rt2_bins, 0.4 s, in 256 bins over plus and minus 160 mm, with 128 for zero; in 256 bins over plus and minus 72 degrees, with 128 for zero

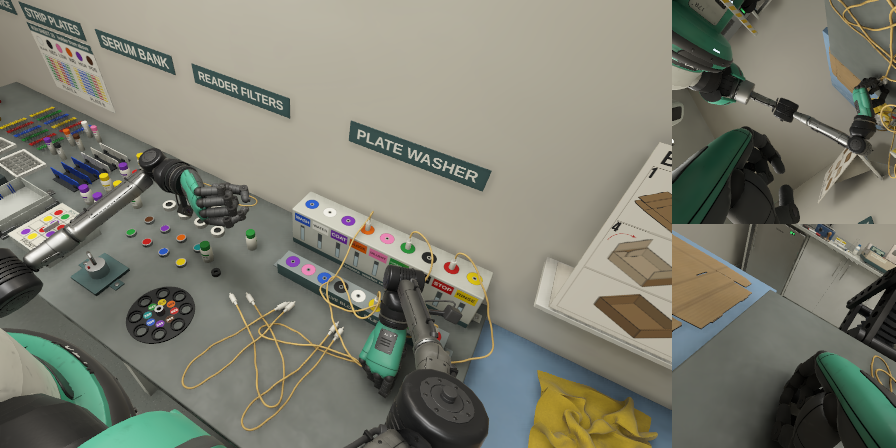R 427 -285 -4, 0 -20 -98, -100 -1 1, 0, tips 17 37 106, 19 52 108, 6 44 66, -10 42 59, -21 41 53. L 463 68 278, 54 -84 10, 84 54 0, 6, tips 17 -32 106, 18 -62 108, 6 -44 74, -10 -40 66, -21 -39 59. Base. Camera 77 -306 754, 63 32 -70, 51 -86 7

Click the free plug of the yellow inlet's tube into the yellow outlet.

0 127 129 136 128 128 128 255 129 129 128 129 127 127 128 128 128 128 128 128 128 128 128 128 128 128 128 128 128 239 128 128 128 128 128 128 128 128 128 128 128 128 128 128 128 128 128 128
